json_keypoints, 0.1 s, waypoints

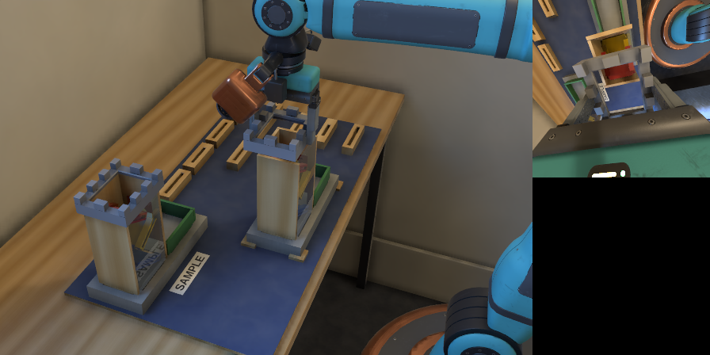R 471 56 268, 0 1 -100, -100 -5 0, 93. Camera 120 890 842, 33 -73 -60, -91 -42 0
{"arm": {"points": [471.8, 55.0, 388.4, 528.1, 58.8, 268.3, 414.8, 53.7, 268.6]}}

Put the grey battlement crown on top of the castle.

{"arm": {"points": [474.3, 19.9, 368.3, 525.9, 21.9, 248.3, 422.8, 18.2, 248.2]}}
